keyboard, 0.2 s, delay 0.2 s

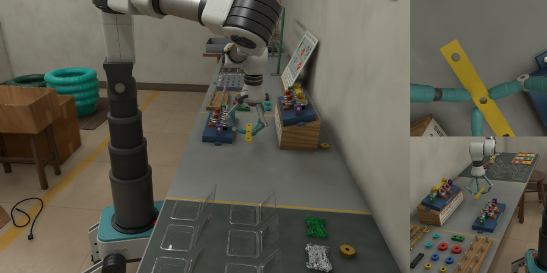R 158 508 1059, 1 100 0, -37 0 93, 22, tips 0 -17 165, 17 10 166, -14 6 165. Base. Camera 544, 0 42 91, 100 0 0

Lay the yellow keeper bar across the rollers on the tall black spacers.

> a17 r14 w41 x15 index 0 1 1
